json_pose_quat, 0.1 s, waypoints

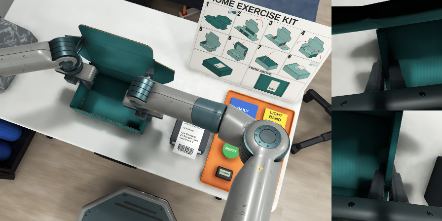R 541 53 757, 0 0 -100, 0 -100 0, 9. L 578 303 761, 1 1 -100, 0 -100 -1, 9. Base. Camera 317 -93 1767, 25 9 -96, 33 -94 0
{"right": {"position": [0.541, 0.053, 0.757], "rotation": [0.001, 1.000, -0.001, -0.001], "gripper": 0.009}, "left": {"position": [0.578, 0.303, 0.761], "rotation": [0.003, -1.000, 0.001, -0.003], "gripper": 0.009}, "base": [0.000, 0.000, 0.000]}

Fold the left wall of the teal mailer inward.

{"right": {"position": [0.541, 0.053, 0.756], "rotation": [-0.001, 1.000, -0.001, -0.003], "gripper": 0.000}, "left": {"position": [0.577, 0.302, 0.750], "rotation": [0.009, -1.000, 0.000, -0.002], "gripper": 0.007}, "base": [0.000, 0.000, 0.001]}
